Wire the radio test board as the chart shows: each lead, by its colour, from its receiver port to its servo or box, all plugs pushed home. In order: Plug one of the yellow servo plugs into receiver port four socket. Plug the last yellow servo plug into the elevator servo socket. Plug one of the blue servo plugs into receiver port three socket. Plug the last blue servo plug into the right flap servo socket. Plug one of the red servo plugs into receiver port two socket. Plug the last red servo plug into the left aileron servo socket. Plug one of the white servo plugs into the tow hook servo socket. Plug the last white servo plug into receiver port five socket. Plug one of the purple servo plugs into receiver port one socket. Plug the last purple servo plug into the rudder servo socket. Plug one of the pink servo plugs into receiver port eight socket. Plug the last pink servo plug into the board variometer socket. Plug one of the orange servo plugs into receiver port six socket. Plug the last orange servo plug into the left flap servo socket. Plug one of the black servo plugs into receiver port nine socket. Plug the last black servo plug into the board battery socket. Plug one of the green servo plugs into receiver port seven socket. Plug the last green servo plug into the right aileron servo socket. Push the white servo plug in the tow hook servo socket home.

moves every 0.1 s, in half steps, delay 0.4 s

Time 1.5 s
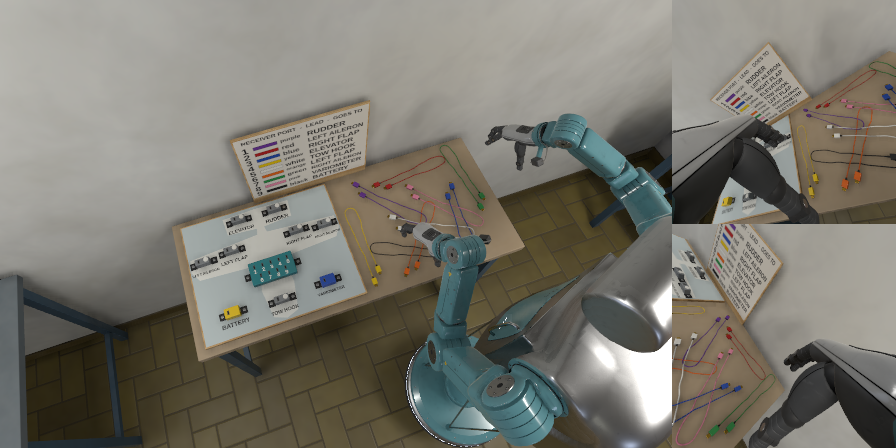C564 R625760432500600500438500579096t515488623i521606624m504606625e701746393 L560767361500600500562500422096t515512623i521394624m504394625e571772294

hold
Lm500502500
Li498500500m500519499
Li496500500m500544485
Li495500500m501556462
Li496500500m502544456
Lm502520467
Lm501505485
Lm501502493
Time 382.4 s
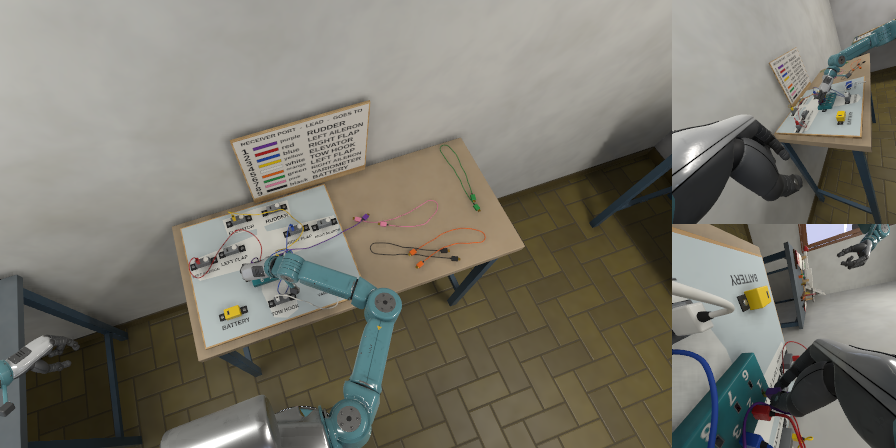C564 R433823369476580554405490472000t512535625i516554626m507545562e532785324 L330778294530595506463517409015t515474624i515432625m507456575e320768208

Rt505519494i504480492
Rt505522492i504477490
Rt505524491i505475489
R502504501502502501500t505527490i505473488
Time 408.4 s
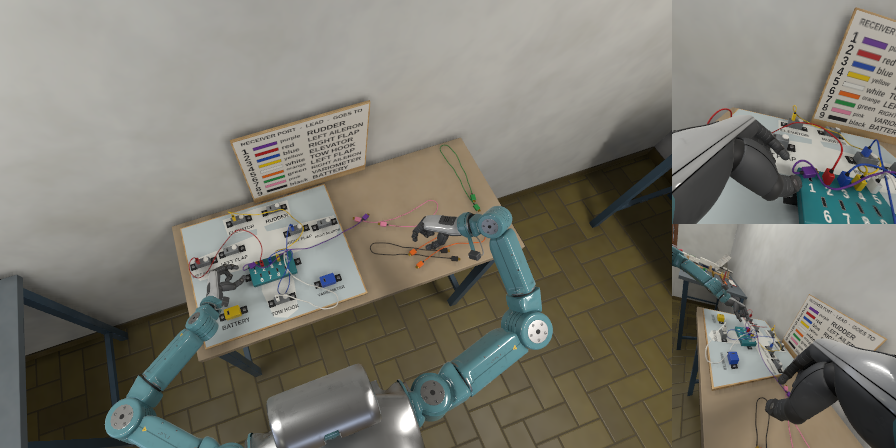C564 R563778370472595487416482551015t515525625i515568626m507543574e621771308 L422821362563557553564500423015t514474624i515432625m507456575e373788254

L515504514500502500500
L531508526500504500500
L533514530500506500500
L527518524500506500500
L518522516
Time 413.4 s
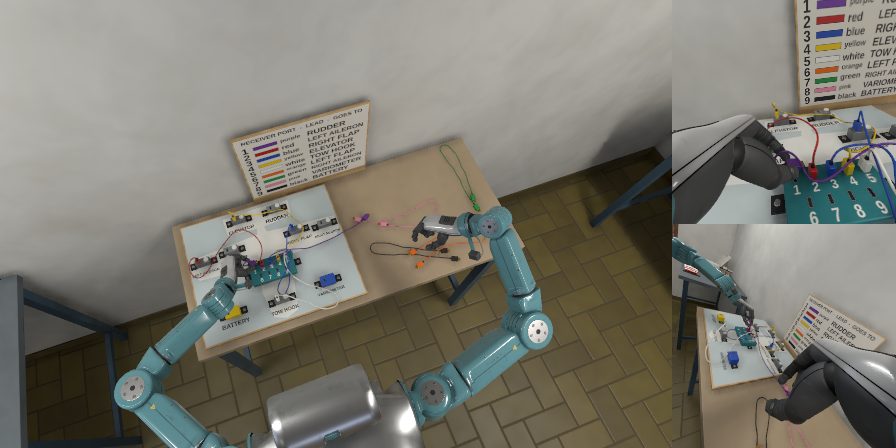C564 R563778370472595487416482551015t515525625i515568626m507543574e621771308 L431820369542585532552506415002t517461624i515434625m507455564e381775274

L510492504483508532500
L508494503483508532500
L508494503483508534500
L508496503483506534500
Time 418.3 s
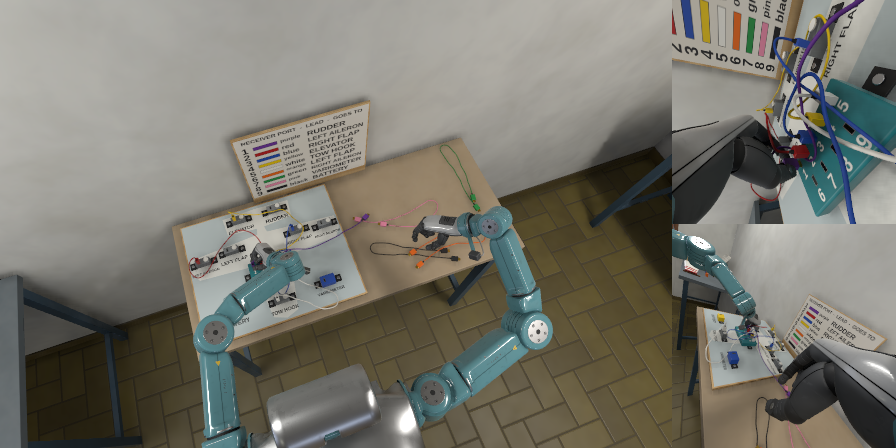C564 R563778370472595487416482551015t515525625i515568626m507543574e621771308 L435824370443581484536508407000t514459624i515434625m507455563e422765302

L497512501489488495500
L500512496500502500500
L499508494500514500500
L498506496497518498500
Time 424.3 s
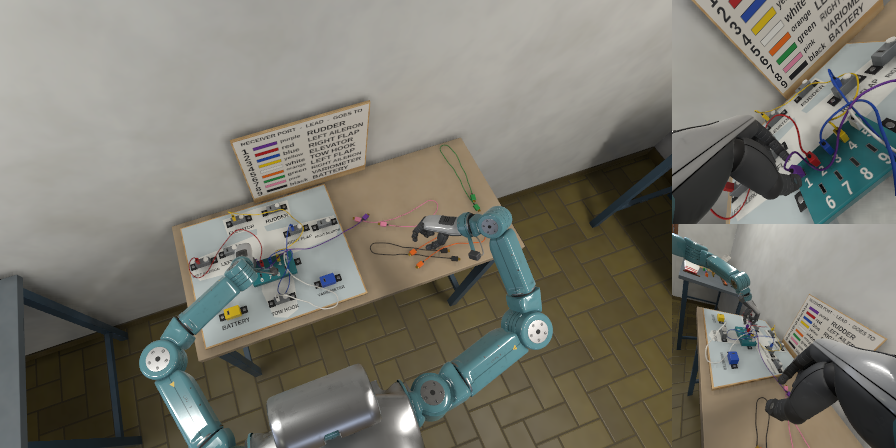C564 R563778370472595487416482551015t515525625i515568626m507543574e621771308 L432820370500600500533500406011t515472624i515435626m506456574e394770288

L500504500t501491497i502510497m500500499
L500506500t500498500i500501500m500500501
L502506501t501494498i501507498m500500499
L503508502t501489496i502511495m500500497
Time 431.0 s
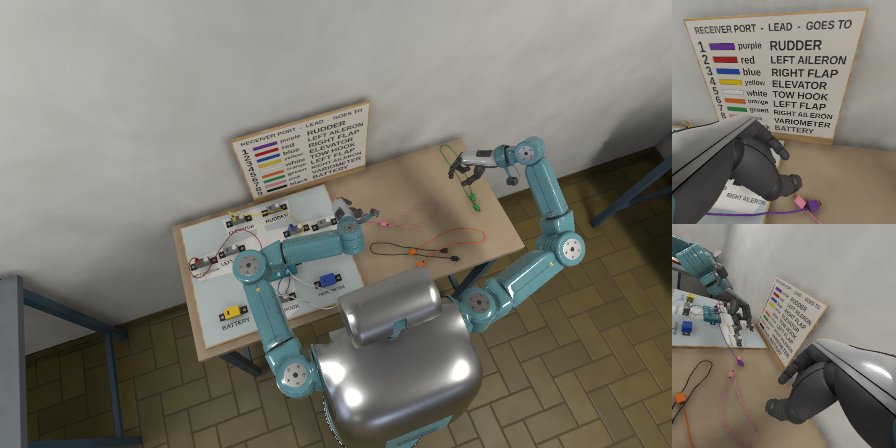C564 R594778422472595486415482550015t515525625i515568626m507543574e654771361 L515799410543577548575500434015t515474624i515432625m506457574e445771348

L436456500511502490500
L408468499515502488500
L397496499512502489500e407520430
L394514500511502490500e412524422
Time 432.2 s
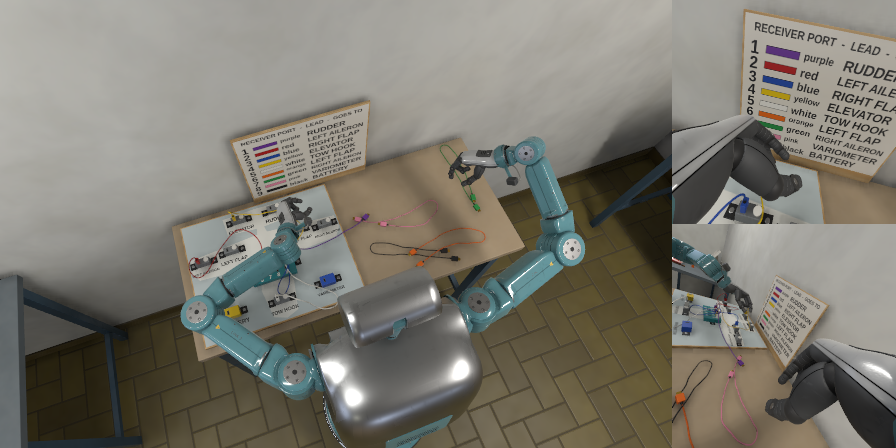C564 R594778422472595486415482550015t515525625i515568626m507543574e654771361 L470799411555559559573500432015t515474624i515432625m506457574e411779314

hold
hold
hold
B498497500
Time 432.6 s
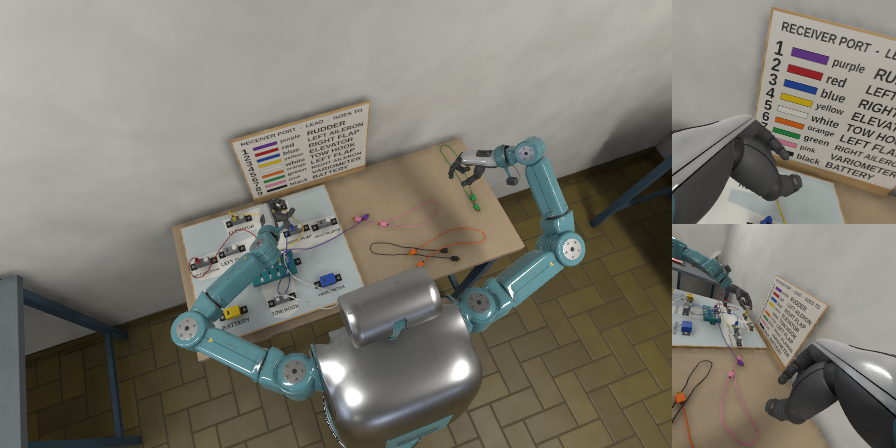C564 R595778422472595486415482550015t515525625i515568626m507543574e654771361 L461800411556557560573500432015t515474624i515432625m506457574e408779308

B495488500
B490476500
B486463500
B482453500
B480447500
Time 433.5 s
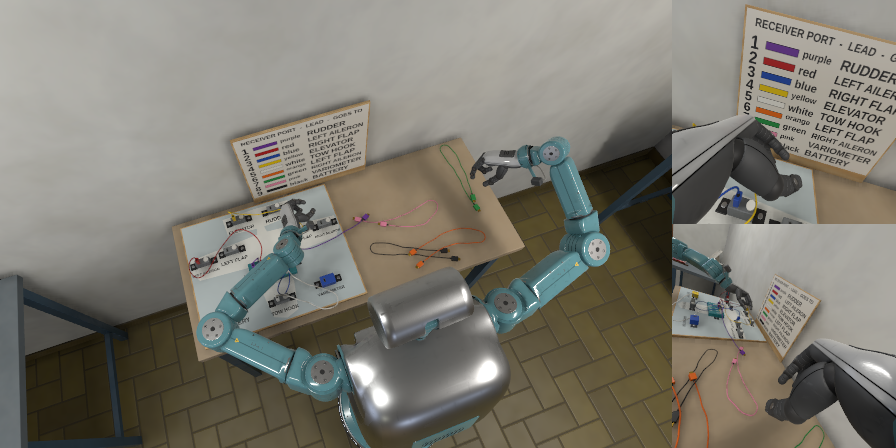C564 R617778421472595486415482550015t515525625i515568626m507543574e677771361 L485800411556557560573500432015t515474624i515432625m506457574e431779308

B487467500
B492478500
hold
hold
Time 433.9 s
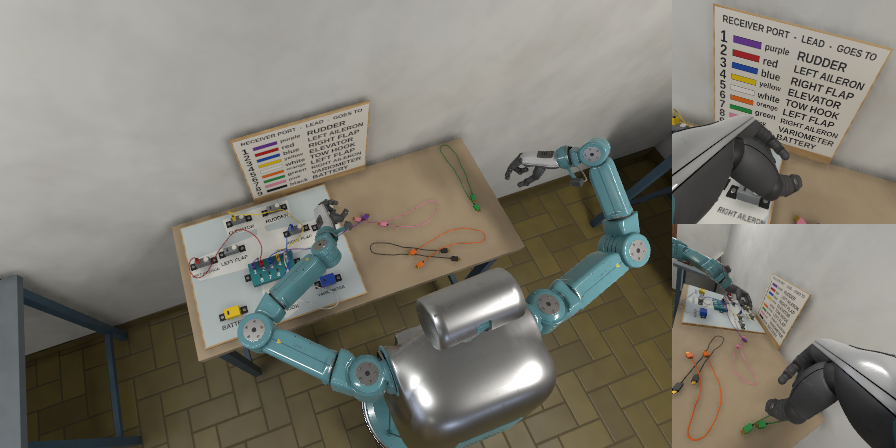C564 R642778420472595486415482550015t515525625i515568626m507543574e701771360 L509800410556557560573501432015t515474624i515432625m506457574e455779307

hold
hold
hold
hold
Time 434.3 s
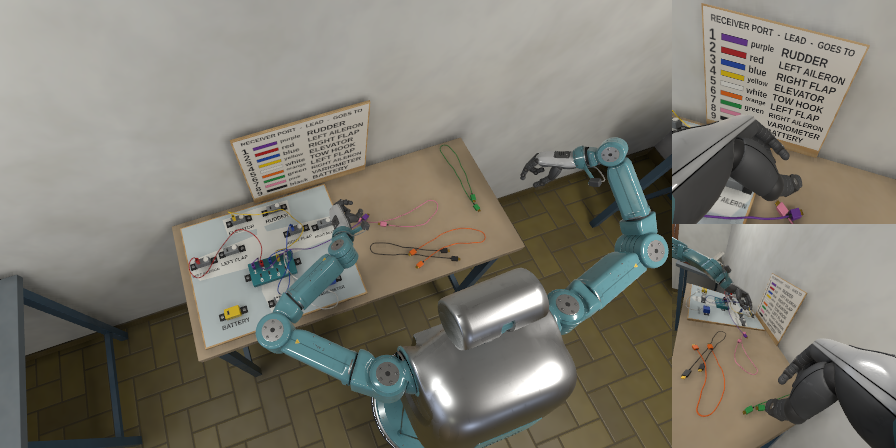C564 R648778420472595486415482550015t515525625i515568626m507543574e707771360 L515800410556557560573500432015t515474624i515432625m506457574e461779307

hold
hold
hold
L502544501
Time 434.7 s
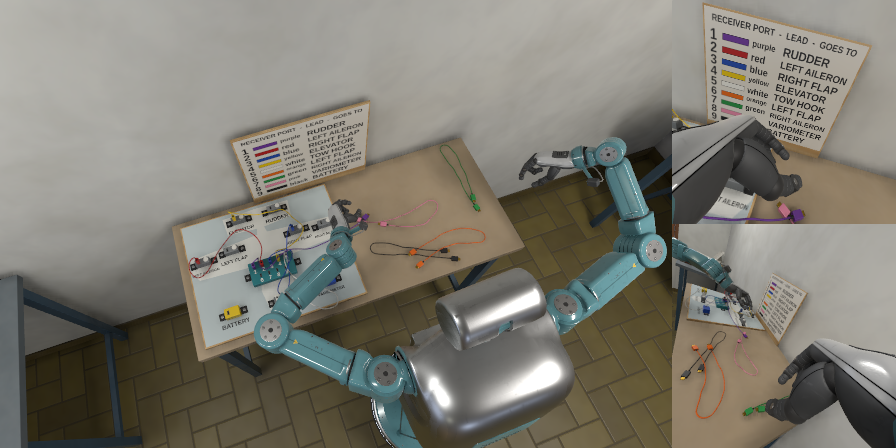C564 R648778420472595486415482550015t515525625i515568626m507543574e707771360 L514800410556557560573500432015t515474624i515432625m506457574e461779307

L504590505500502500500
L506608506
L504602505500502500500e512548500
L503586502e510538499
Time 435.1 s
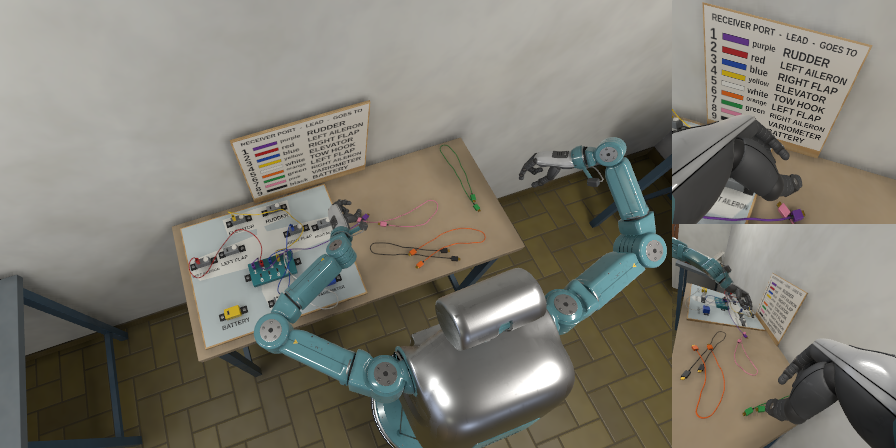C564 R648778420472595486415482550015t515525625i515568626m507543574e707771360 L515800410556557560573501432015t515474624i515432625m506457574e461779307

L502568501500502500500e508534498
L500540500e504520500
L500512500
hold
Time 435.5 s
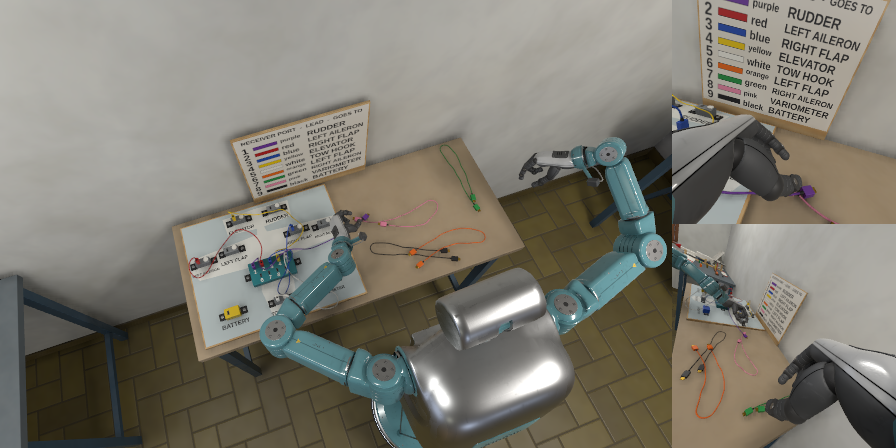C564 R648778420472595486415482550015t515525625i515568626m507543574e707771360 L516824411557557559572500430015t515474624i515432625m506457574e463792307

hold
L500500500
hold
hold
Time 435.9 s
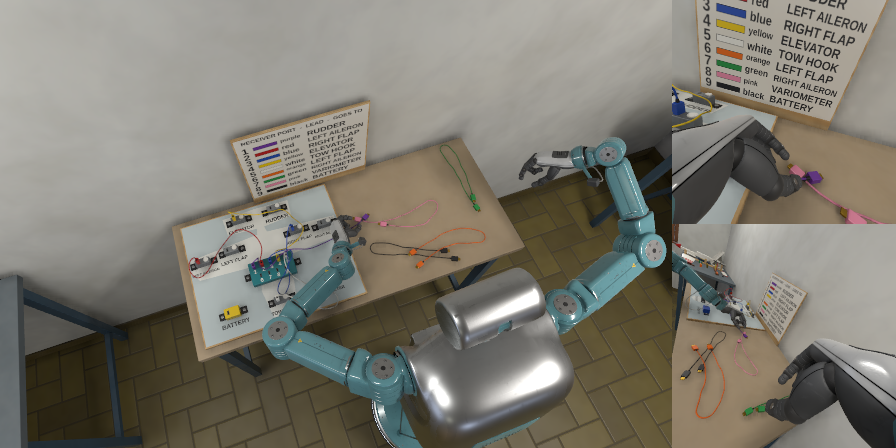C564 R648778420472595486415482550015t515525625i515568626m507543574e707771360 L516829411557557559571500430015t515474624i515432625m506457574e464794307

L507512504496498502500
L516524508494496506500
L520526510493494507500
L519522512493494507500
L518516513495496504500
L517514515496498502500
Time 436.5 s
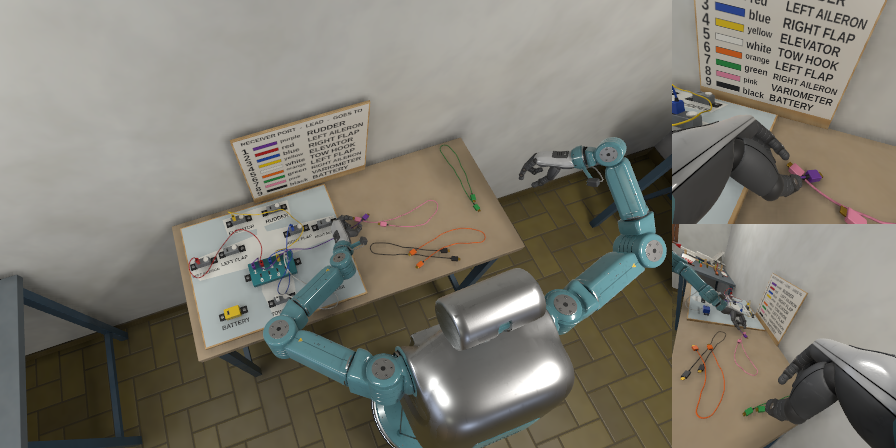C564 R648778420472595486415482550015t515525625i515568626m507543574e707771360 L517832412555560558572500431015t515474624i515432625m506457574e465796309

L517514515
L517514515
L517514515i498499501
L515512514i498499501
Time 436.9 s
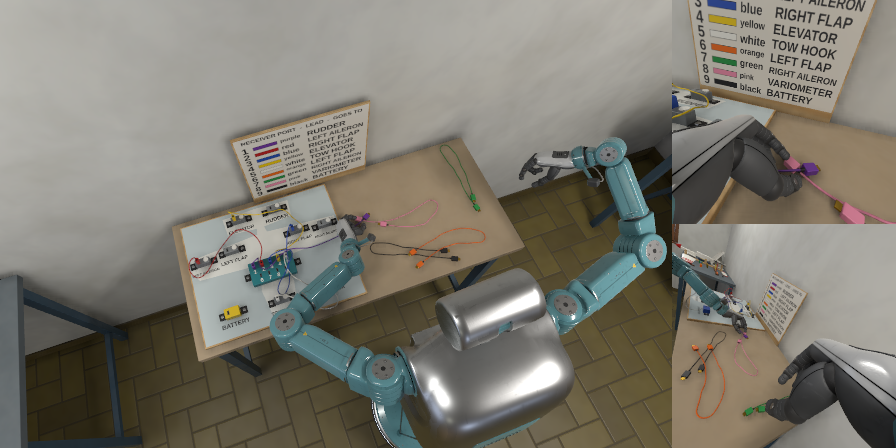C564 R648778420472595487415482550015t515525625i515568626m507543574e707771360 L521834414551563558575501433014t515474624i516433625m506457574e469797314

L509512508
L507512504i498498501
Li498497501
hold
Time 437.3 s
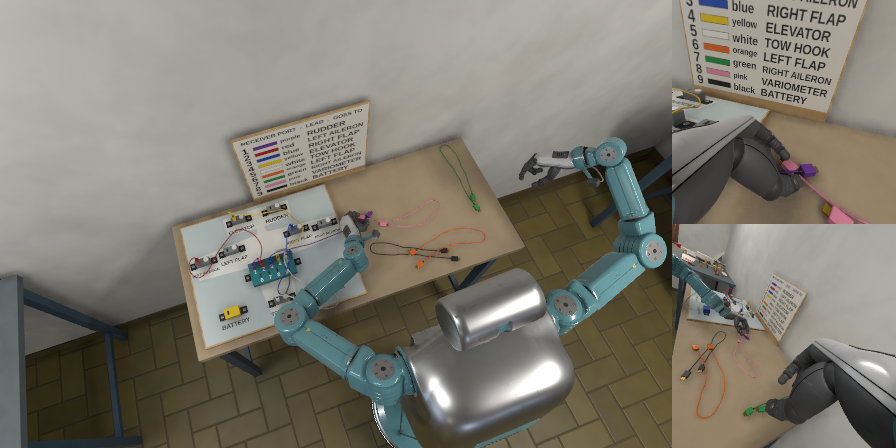C564 R648778420472595486415482550015t515525625i515568626m507543574e707771360 L523834417550563558575502434014t515474624i516434625m506457574e471798317

L503512499
Li498496501
hold
hold
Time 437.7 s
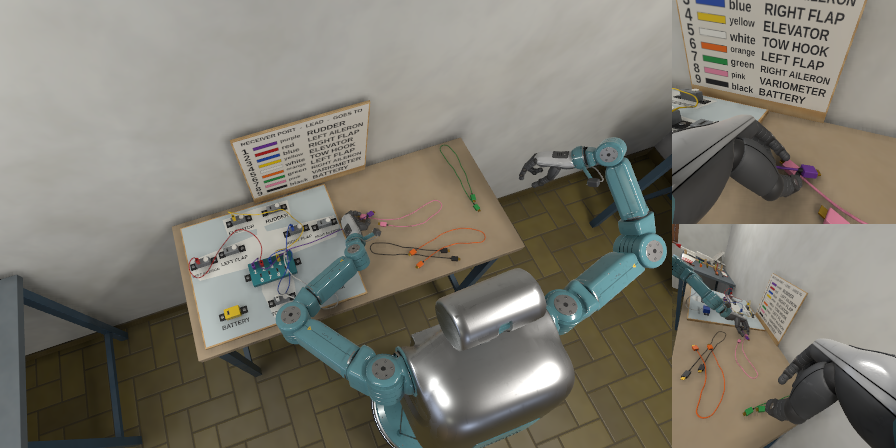C564 R648778420472595486415482550015t515525625i515568626m507543574e707771360 L524834418551563558575501434014t515474624i515434625m506457574e472798318

hold
Li499496500
hold
Li499495500
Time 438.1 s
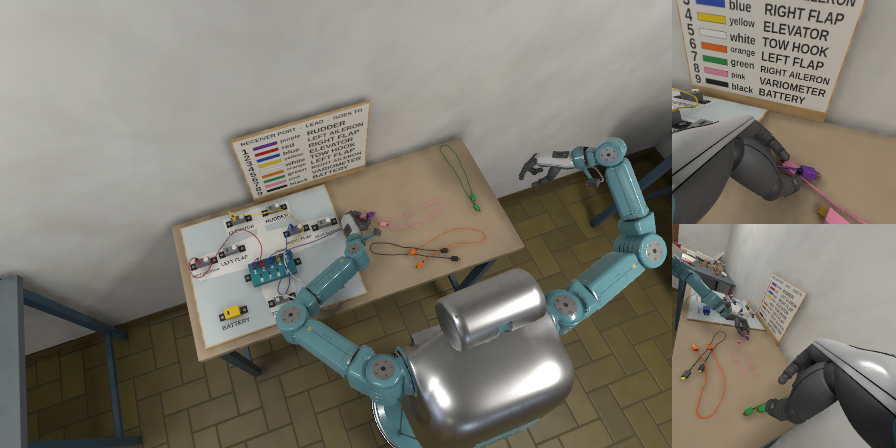C564 R648778420472595487415482550015t515525625i515568626m507543574e707771360 L524834418551563558575502434014t515474624i515433626m506457574e472798318

hold
hold
Li499496501
hold
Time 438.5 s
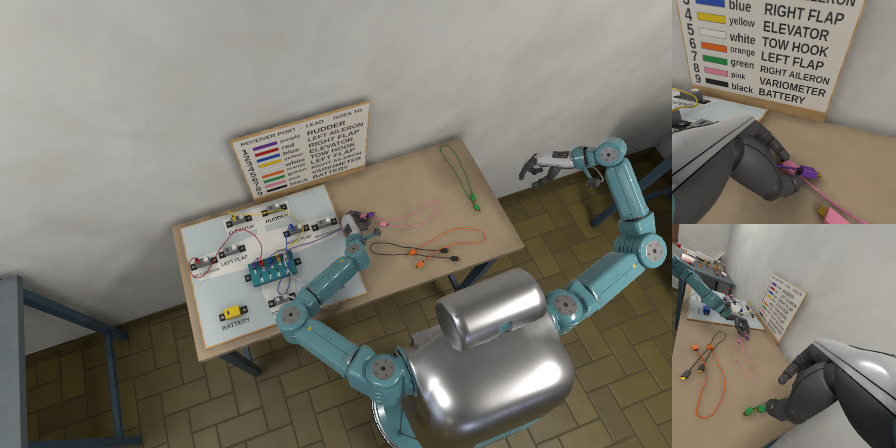C564 R648778420472595486415482550015t515525625i515568626m507543574e707771360 L524834418551563558575501434014t515474624i515433625m506457574e472798318

L502508501
L502498501
L498490496e494484499
L486482482
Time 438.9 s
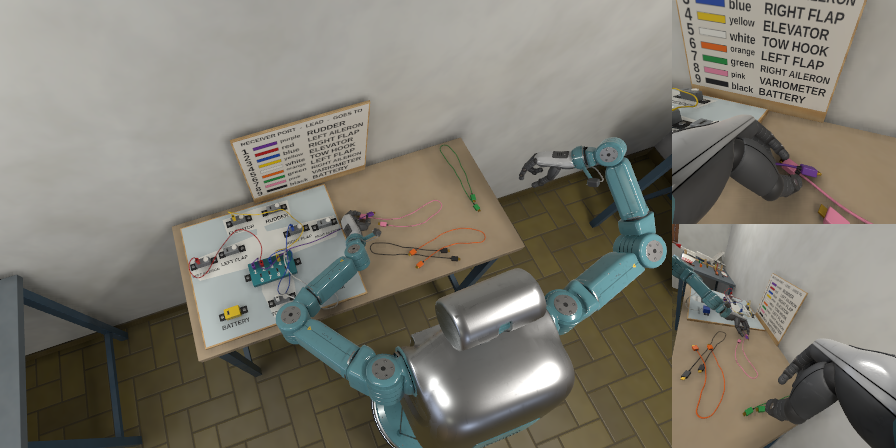C564 R648778420472595486415482550015t515525625i515568626m507543574e707771360 L524835418551563558575501434015t515474624i515431625m506457574e472799318

L473476467i500501500
L466476460i500503499
L469478467i501503499
L483488482
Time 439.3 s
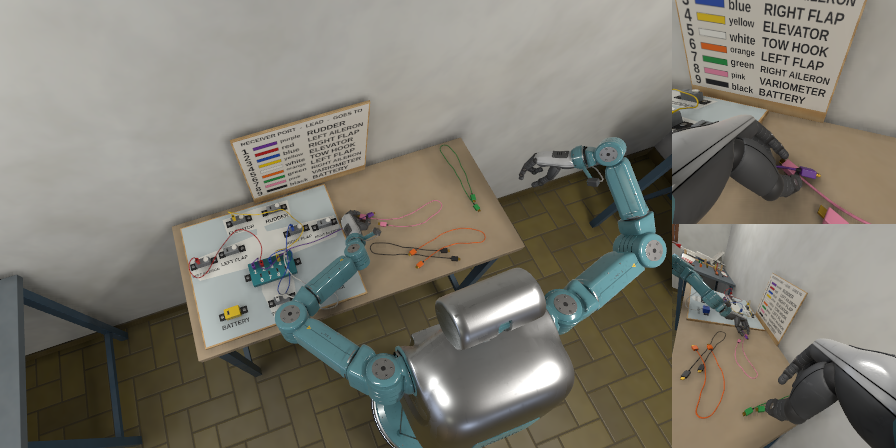C564 R648778420472595486415482550015t515525625i515568626m507543574e707771360 L523833416551564558575501433016t515474624i514429626m506457574e470796317

hold
hold
hold
hold
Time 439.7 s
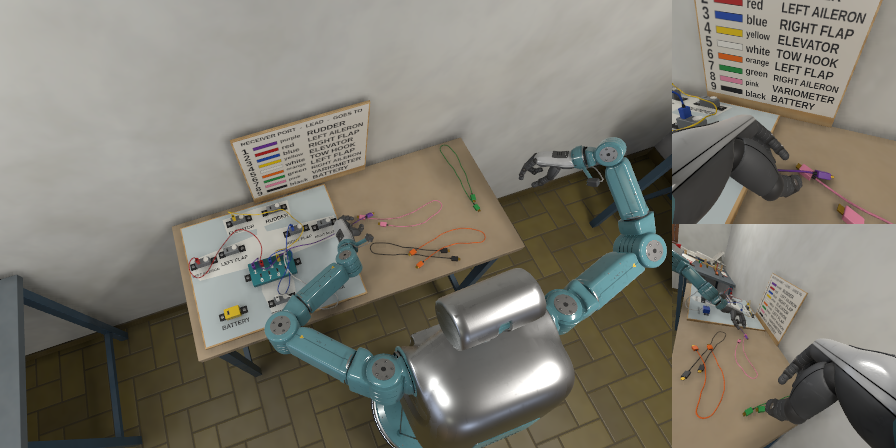C564 R648778420472595486415482550015t515525625i515568626m507543574e707771360 L517828410551564558575500433015t515474624i515432625m506457574e465793309

L499496502490508501500
L499492506482516503500
L497490508480520502500
L498492511481522500500
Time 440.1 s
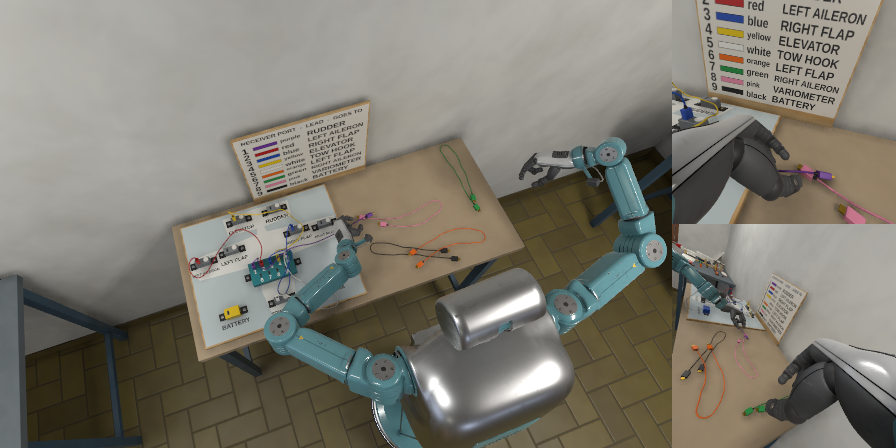C564 R648778420472595486415482550015t515525625i515568626m507543574e707771360 L517828410551564558575500433015t515474624i515432625m506457574e465793309

L499494513485526498500e500460514
L499496513489528495500e502462515
L499496513490526494500e503472514
L499498513494526491500
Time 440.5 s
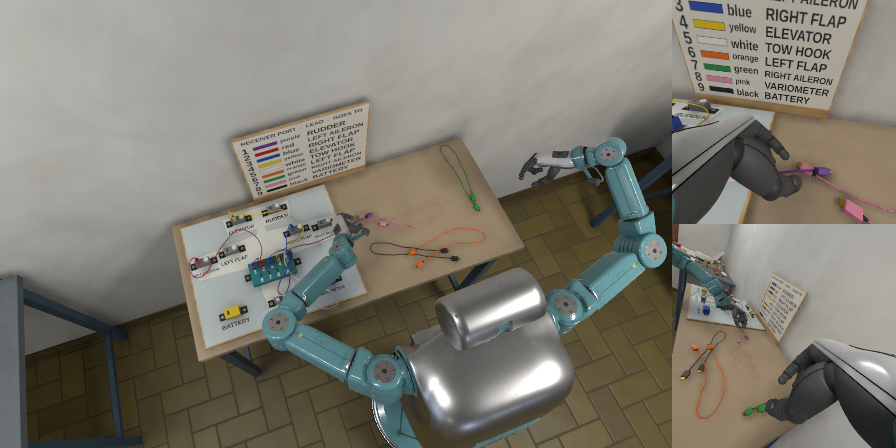C564 R648778420472595486415482550015t515525625i515568626m507543574e707771360 L517827411557571541565492424015t515474624i515432625m506457574e464786312

L498500515500526488500
L498502515506524487500
L499502513513520487500
L500506512517516487500
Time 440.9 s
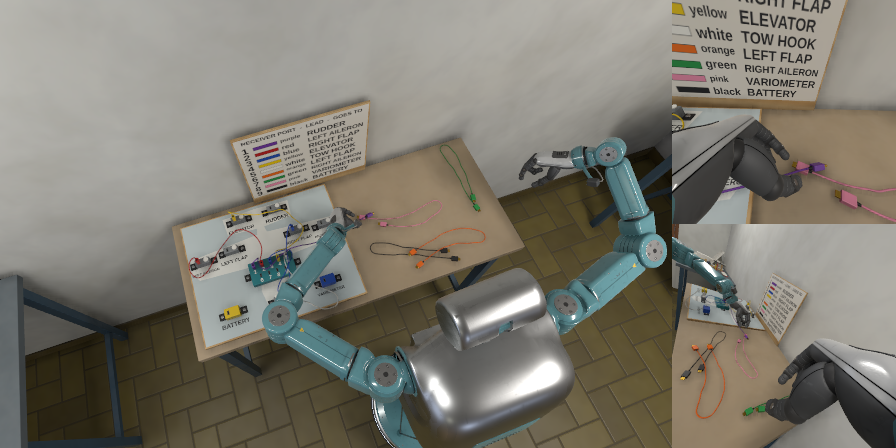C564 R648778420472595486415482550015t515525625i515568626m507543574e707771360 L517826413565571525550484415015t515474624i515432625m506457574e465780314

L499508509520510487500
L500508507522504488500
L499510506521500492500
L498512503519498496500
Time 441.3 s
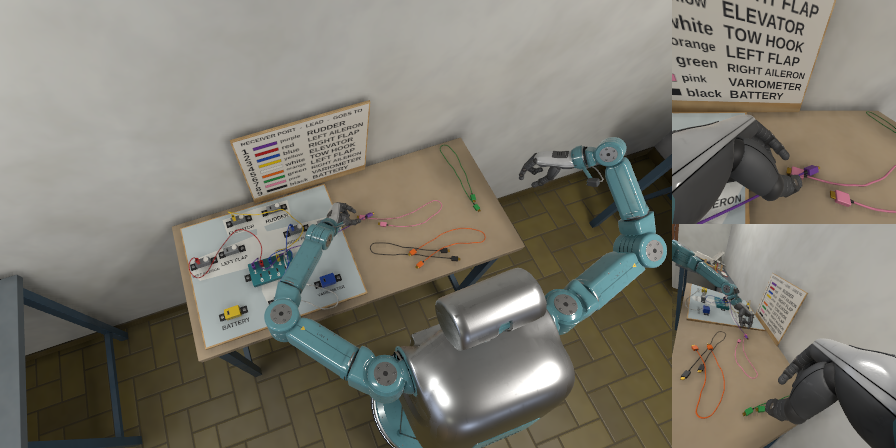C564 R648778420472595486415482550015t515525625i515568626m507543574e707771360 L517826416576562518533487406015t515474624i515432625m506457574e466785316

L499508502513496499500
L500502500506498499500
hold
L501502498
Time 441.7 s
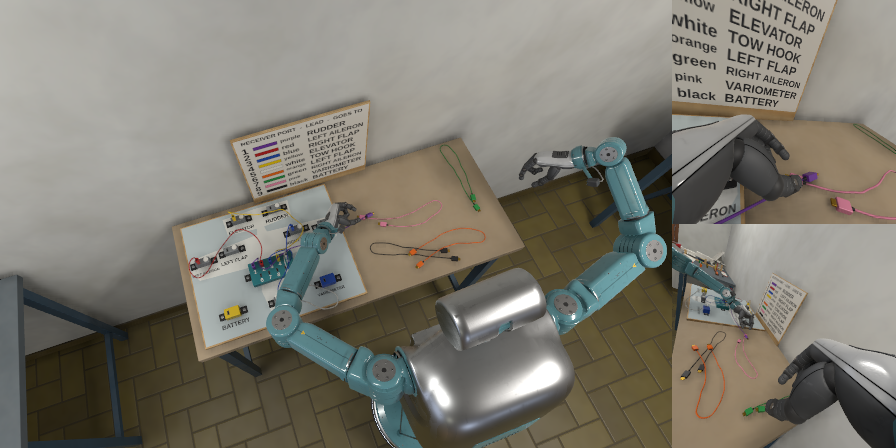C564 R648778420472595486415482550015t515525625i515568626m507543574e707771360 L517828418580554526531499405015t515474624i515432625m506457574e467793313

hold
hold
hold
hold
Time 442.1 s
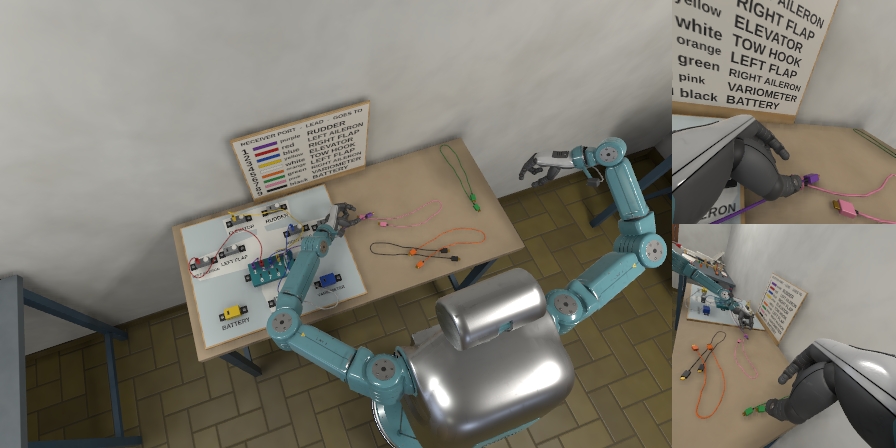C564 R648778420472595486415482550015t515525625i515568626m507543574e707771360 L517828418580552528532501405015t515474624i515432625m506457574e467794312

hold
L502498501
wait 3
L508502503499496506500
L515502502499494513500
L520498503499492516500
L522500502497490520500
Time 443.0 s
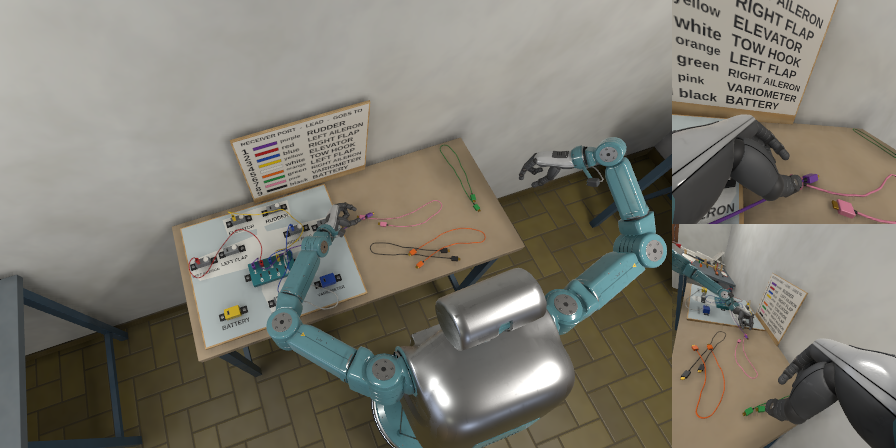C564 R648778420472595486415482550015t515525625i515568626m507543574e707771360 L517828418580553528532501405015t515474624i515432625m506457574e467793312

L524502503498488522500
L523502505500486526500
L520502505500484526500
L520504505500486523500
